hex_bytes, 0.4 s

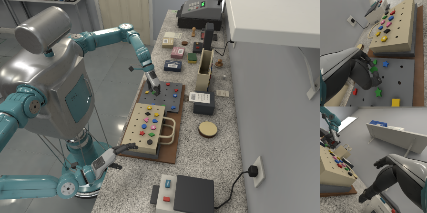R -132 705 408, 65 63 41, 52 -77 37, 96, tips 15 -12 123, 21 106 124, 4 106 125. L -36 779 858, 0 100 0, -63 0 78, 7, tips 18 -30 106, 18 -62 108, 6 -44 69. Base. Camera 859, 0 72 70, 100 0 0

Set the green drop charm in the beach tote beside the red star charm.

800800800800800800000800800800800800800800800800AC957C6C18057FD8DAF538008008008008008008007FF7E9800800800
